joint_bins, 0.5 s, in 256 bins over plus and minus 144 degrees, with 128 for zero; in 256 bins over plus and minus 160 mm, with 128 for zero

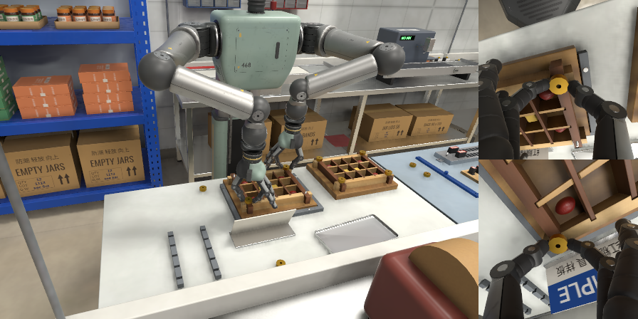R joints 88 31 -109 108 -72 -9 103, 461 -139 74, 1 -1 -100, 46 89 -1, 22, tips 0 -21 145, 23 79 145, 0 19 146, -23 87 141. L joints 92 18 -119 131 -65 -16 90, 300 73 73, -1 -3 -100, 33 94 -3, 22, tips 0 21 144, 23 -78 145, 0 -18 146, -23 -78 145. Torso joints 784. Base. Camera 1252 -458 713, -81 29 -50, 31 95 4

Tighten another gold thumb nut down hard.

130 128 126 128 129 129 131 58 128 120 130 128 128 128 128 138 131 128 128 128 128 128 128 128 128 128 128 59 128 137 130 128 128 128 128 118 131 128 128 128 125 128 128 128
